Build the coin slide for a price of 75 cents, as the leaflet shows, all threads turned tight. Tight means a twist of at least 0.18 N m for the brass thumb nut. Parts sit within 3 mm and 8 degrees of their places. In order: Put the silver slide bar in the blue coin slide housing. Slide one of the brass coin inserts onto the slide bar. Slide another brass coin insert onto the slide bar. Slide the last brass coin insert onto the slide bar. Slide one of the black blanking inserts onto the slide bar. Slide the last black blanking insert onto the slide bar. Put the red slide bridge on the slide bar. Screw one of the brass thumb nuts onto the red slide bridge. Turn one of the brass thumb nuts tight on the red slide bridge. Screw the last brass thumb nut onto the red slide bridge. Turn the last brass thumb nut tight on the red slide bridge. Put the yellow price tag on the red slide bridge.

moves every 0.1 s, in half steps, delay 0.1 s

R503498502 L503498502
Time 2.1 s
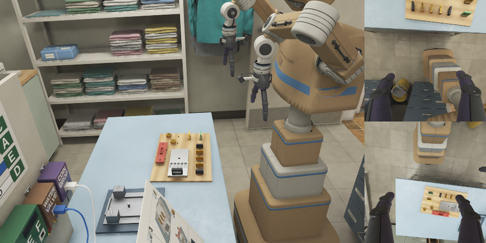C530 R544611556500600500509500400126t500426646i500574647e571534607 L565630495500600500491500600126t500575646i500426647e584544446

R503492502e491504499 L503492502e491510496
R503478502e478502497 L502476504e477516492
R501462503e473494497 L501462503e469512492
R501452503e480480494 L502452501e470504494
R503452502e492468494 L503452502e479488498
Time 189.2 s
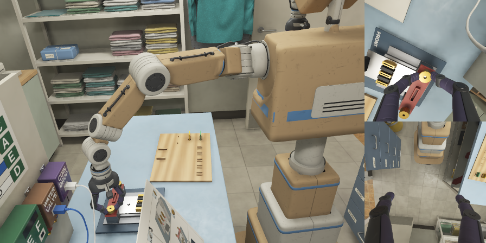C530 R613598556500600500400500490126t500426646i500574647e664527535 L430677420500600500412500453019t500517645i500482645e474567434

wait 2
Lt500486494i500520492
L504496501500498500500t500499500i500501500
L504496501500494500500t500502500i500498500
L504496501500484500500t500503500i500496500
L503496499502464501500t500505499i500494500
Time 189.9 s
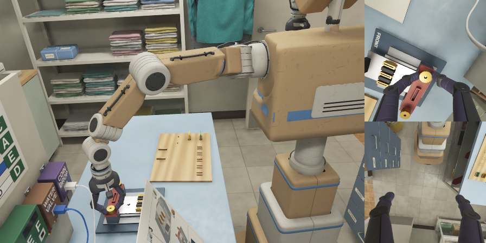C530 R613598556500600500400500490126t500426646i500574647e664527535 L431677420500600500413500451023t500521646i500481646e474567434

L502496501502444501500t500505500
L501496498500424500500t500505500i500496501
L501496498500410500500t500502501
L504498498500404500500
L504496498501404498500
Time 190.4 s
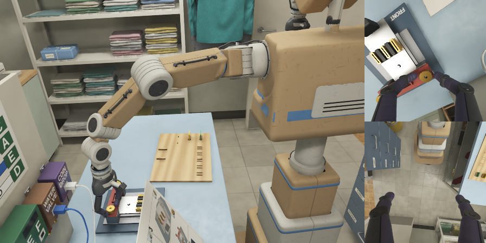C530 R613598556500600500400500490126t500426646i500574647e663527535 L431677420499600500460500408035t500527646i500475646e476569431

L503496499501404498500
L501496498500404500500
L503496499500404500500
L504496498500410500500
L504498498500444500500
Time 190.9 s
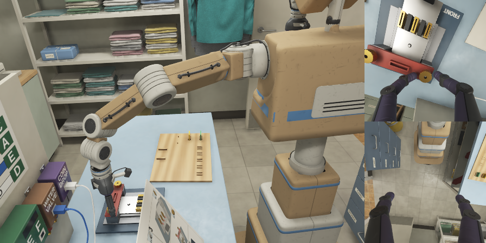C530 R613598555500600500400500490126t500426646i500574647e663527535 L431677420500600501548501412035t500526646i500475647e478574427

hold
hold
hold
L501496498t500494500i500505500
L499496497500502500500
L501496498500504500500t500494500i500505500
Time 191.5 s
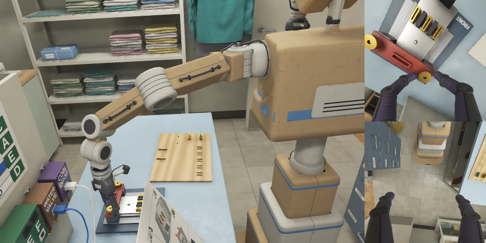C530 R613598556500600500400500490126t500426646i500574647e663527535 L431677420500600500561500421033t500525646i500476647e478576427

L504496498500506500500t500494500i500505500
L504496498500508500500t500494500i500505500
L503496499500514500500t500498499i500501499
L503496499500530500500t500490495i500517493
L503498499500544500500t500480490i500531485
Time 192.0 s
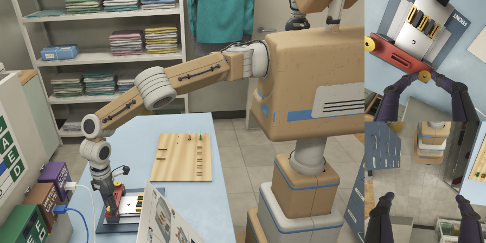C530 R613598555500600500400500490126t500426646i500574647e663527535 L430677420500600500555500417022t500518647i500480647e478575427

L503496499500544500500t500472486i500539478
L503496499500532500500
L506496499500516500500
hold
hold
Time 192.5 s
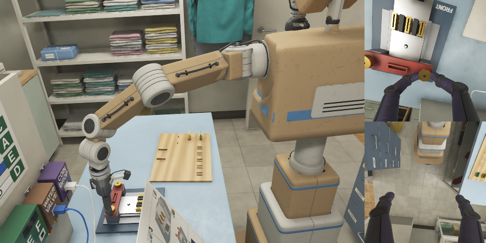C530 R613597555500600500400500490126t500426646i500574647e663527535 L430677420500600500528500404018t500517646i500482646e477574428

hold
hold
L507496500500518500500
L507496500500532500500
L507496500501524498500
L507496500
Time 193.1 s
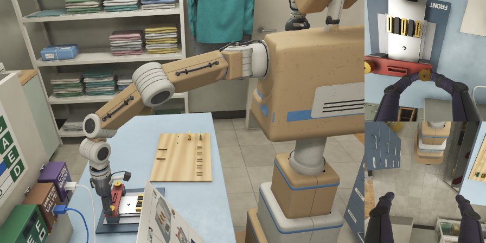C530 R613597555500600500400500490126t500426646i500574647e664527535 L430677420500600500516500401019t500517646i500482646e477573429

hold
hold
hold
L506496499500518500500
L506496499500532500500
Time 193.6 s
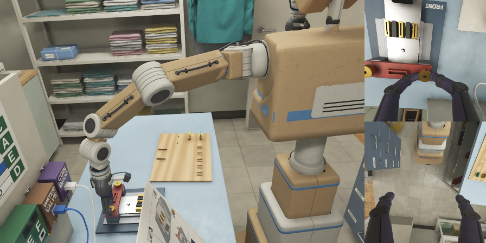C530 R613597555500600500400500490126t500426646i500574647e664527535 L430677420500600500510500401019t500517646i500482646e477573429

L506496499500524500500
hold
hold
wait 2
L503496499502520501500
L503496499502534501500
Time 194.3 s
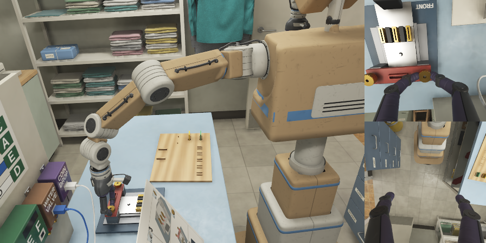C530 R613598555500600500400500490126t500426646i500574647e663527535 L430677420500600500497500400019t500517646i500482646e476572429

L503496499500524500500
L503496499500510500500
hold
hold
hold
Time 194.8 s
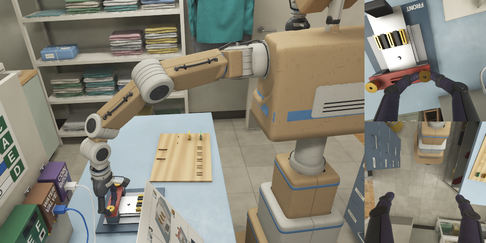C530 R613598555500600500400500490126t500426646i500574647e663527535 L430677420500600500481500402019t500517646i500482646e476571430

L503496499500520500500
L503496499500538500500
L503496499500530500500
hold
hold
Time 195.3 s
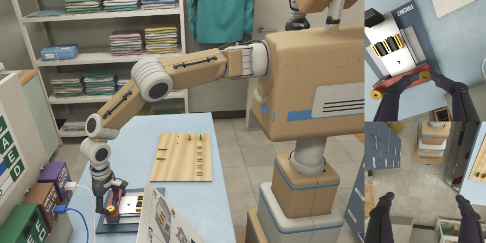C530 R613598556500600500400500490126t500426646i500574647e663527535 L430677420500600500465500406019t500517646i500482646e476570431

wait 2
Lt500486495i500521492
Lt500499500i500501500
Lt500502500i500498500
Lt500504500i500496500
Lt500508500i500493500
L504496498t500509500i500492500
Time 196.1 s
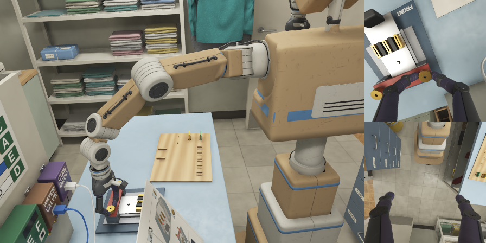C530 R613598555500600500400500490126t500426646i500574647e663527535 L430677420500600500464500407025t500520646i500479646e476570431

Lt500506500i500495500
hold
L504484501
L505464503500504500500
L511454527500510500500
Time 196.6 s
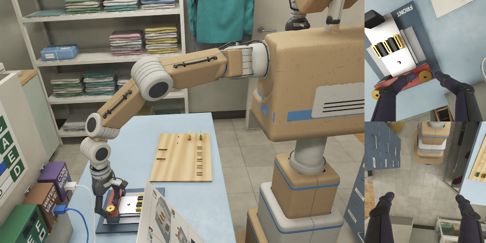C530 R613598555500600500400500490126t500426646i500574647e663527535 L430676420500600500464500407039t500528646i500473646e476569431

L523460563502518501500
L534470590500526500500
L537486599500528500500
L539494603501528498500
L540498602501528498500
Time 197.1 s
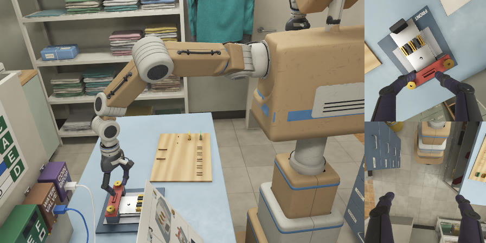C530 R613598556500600500400500490126t500426646i500574647e663527535 L436667438499600499448499415039t500528646i500473646e477557432

L544498604503528499500
L546496600503526499500
L549496600501528498500
L548498597500528500500
L548498597500526500500
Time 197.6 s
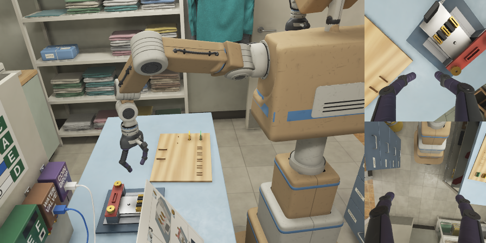C530 R613597556500600500400500490126t500426646i500574647e663527535 L448667466500600500427500432039t500528646i500473646e474555439

L553498598501528498500
L553496593501526498500
L555496594500526500500
L558498594500528500500
L559498592500528500500
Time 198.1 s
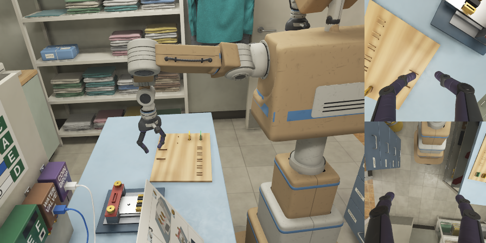C530 R613597555500600500400500490126t500426646i500574647e663526535 L462667493500600500412500452039t500528646i500473646e469563451

L562496592500528500500
L563496590500526500500
L564498588502526501500
L565498587502528501500
L569498587500528500500e516542602
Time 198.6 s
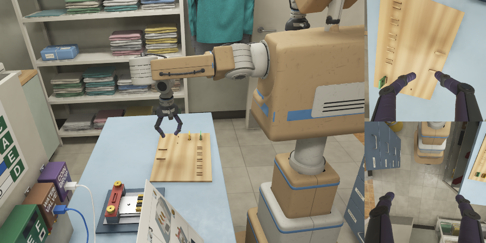C530 R613598556500600500400500490126t500426646i500574647e663526535 L478667518500600500403500476039t500528646i500473646e466579470

L570502585500526500500e524522608
L565512579500526500500e528508598
L560534569500528500500e534510590
L541546547502520501500e528510562
L522546522e518512534
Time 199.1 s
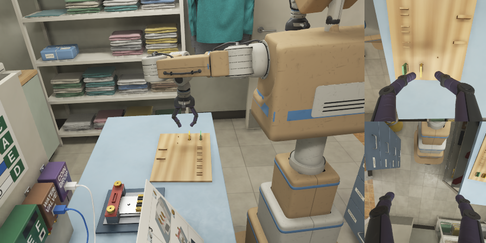C530 R613598556500600500400500490126t500426646i500574647e663526535 L495671540501600499400501502039t500528646i500473646e473585496

L506532502e508510513
L502514497
hold
hold
hold
